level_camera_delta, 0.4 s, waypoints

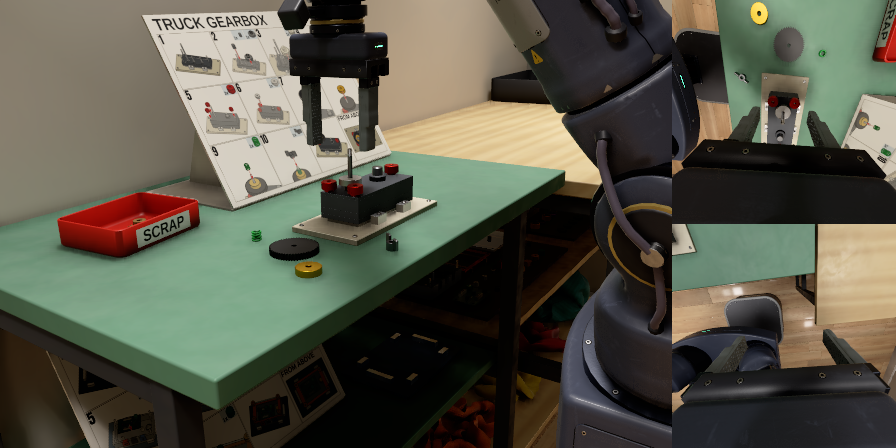R 383 45 947, 0 100 0, 62 0 78, 110. L 1 145 789, 0 100 0, -80 0 59, 68. Camera 263, -1 31 95, 100 3 0

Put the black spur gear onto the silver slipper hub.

R500500500500500500500 L444574426500501500500
